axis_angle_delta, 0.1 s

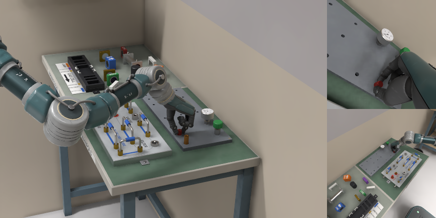R 638 -242 16, -1 -1 -100, 100 -2 -1, 0, tips 16 37 124, 16 59 125, 6 43 72, -10 40 64, -21 39 57. Base. Camera 8 -1581 840, 35 82 -45, 92 -38 2

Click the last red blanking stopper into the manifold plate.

position: -0.1 0.1 1.2; thumb: 0.4 3.3 -1.8; index: 0.7 -3.3 -1.9; middle: 0.0 0.0 -0.3; ring: 0.0 0.0 -0.2; little: 0.1 0.1 -0.2
base: 0.0 0.0 0.0
